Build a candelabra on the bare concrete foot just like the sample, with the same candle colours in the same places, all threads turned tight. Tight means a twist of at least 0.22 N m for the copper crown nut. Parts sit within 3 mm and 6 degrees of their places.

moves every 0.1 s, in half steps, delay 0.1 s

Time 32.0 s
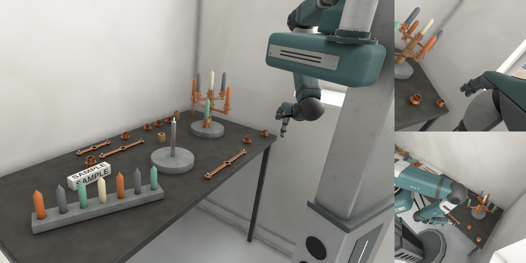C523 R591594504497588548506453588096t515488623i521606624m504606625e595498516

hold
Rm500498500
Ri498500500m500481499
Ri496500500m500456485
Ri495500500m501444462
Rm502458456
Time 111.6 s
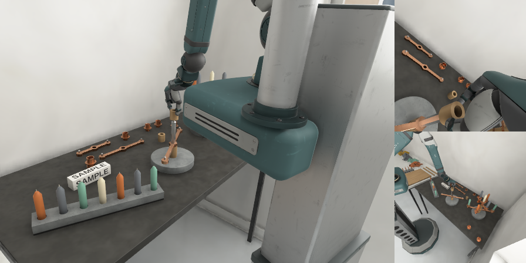C523 R483586496509599507439500579015t516526624i515569625m507545563e513450447

hold
Rt500513497
hold
R500502500
R499504501
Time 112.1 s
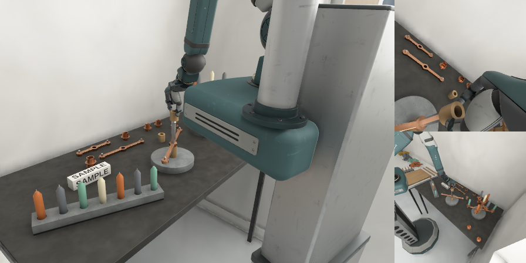C523 R483587496509599507439500579016t516526624i515569625m507545563e512451447

R499508501
R500510500
R501512499
R500512500
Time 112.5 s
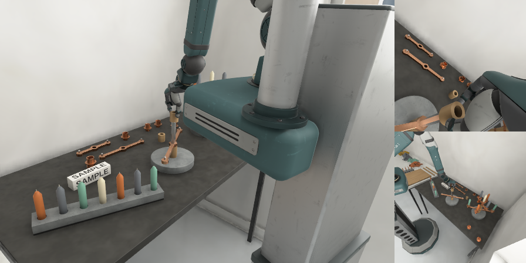C523 R483588496509599507439500579016t516526624i515569625m507545563e512452448

R500510500
R500506500
hold
hold
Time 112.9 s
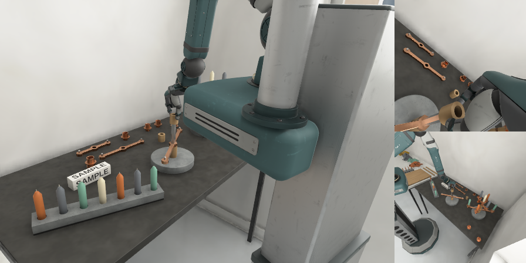C523 R483590496509599507439500579016t516526624i515569625m507545563e511453449

R500512500499504501500
R501522499498506504500
R501518501495512507500
R503510503494516508500
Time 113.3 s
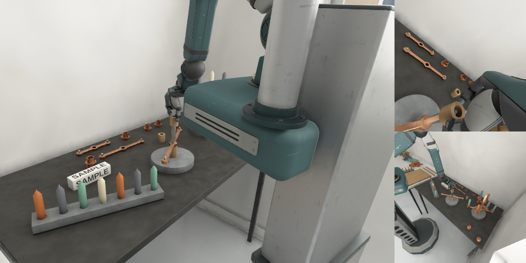C523 R483593496508600506441500581016t516526624i515569625m507545563e511455450

R503504500494516508500
R503504500495516510500
R501504501495518510500
R503506500494518511500
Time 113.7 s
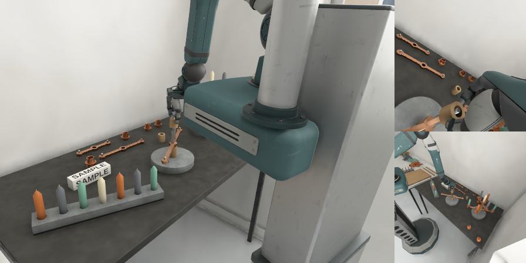C523 R483594496502600501450500587016t516526624i515569625m507545563e511457451

R503506500495516510500
R504506502495516510500
R504506502495516510500
R503506500497516511500
